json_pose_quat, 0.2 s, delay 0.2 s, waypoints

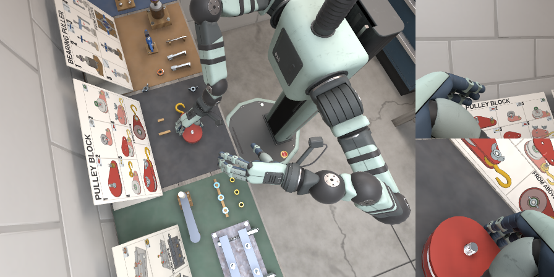R 478 36 24, 2 11 -99, 100 3 2, 81, tips 12 -10 103, 18 88 105, 3 88 106, -11 85 102. L 405 261 405, 31 -80 -52, -91 -8 -41, 81, tips 13 10 103, 18 -89 104, 3 -89 105, -11 -90 102. Base. Camera 526 368 957, -10 -28 -95, -95 32 1
{"right": {"position": [0.478, 0.036, 0.024], "rotation": [0.031, -0.696, -0.716, -0.046], "gripper": 0.081, "thumb": [0.012, -0.010, 0.103], "index": [0.018, 0.088, 0.105], "middle": [0.003, 0.088, 0.106], "ring": [-0.011, 0.085, 0.102]}, "left": {"position": [0.405, 0.261, 0.405], "rotation": [0.169, 0.574, -0.656, 0.459], "gripper": 0.081, "thumb": [0.013, 0.010, 0.103], "index": [0.018, -0.089, 0.104], "middle": [0.003, -0.089, 0.105], "ring": [-0.011, -0.090, 0.102]}, "base": [0.000, 0.000, 0.000]}

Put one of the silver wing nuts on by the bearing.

{"right": {"position": [0.478, 0.037, 0.026], "rotation": [0.031, -0.694, -0.718, -0.046], "gripper": 0.080, "thumb": [0.012, -0.011, 0.103], "index": [0.018, 0.089, 0.104], "middle": [0.003, 0.089, 0.106], "ring": [-0.011, 0.090, 0.102]}, "left": {"rotation": [0.168, 0.574, -0.657, 0.459]}}
